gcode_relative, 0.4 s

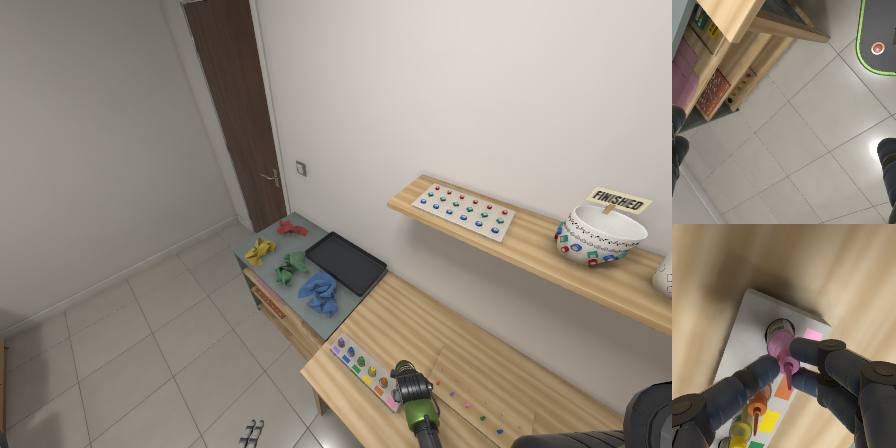R 333 -235 878, -6 2 -100, -96 27 7, 6, tips 0 -12 144, 12 12 146, -12 11 146. L 166 212 1011, 48 -5 -88, -87 8 -48, 126, tips 0 75 145, 12 -74 147, -12 -74 147. Base. Camera 114 -3 1845, 76 -3 -65, -4 -100 0

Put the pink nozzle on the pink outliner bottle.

T1 G91 G1 X2.5 Y-0.2 Z-4.6 A-0.2 B-3.4 C0.0 S0.0
